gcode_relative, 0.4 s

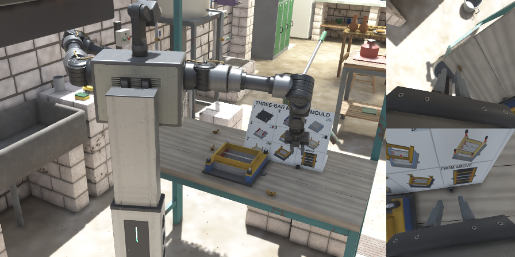R 267 -707 969, 29 -16 -94, -25 -96 9, 36. L 399 199 1073, 0 0 -100, 31 -95 0, 20. Base. Camera -1524 -359 1933, 90 8 -43, 10 -100 1

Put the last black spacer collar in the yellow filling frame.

T1 G91 G1 X-29.2 Y-90.4 Z-23.8 A-5.2 B-9.4 C-5.0 S36.5
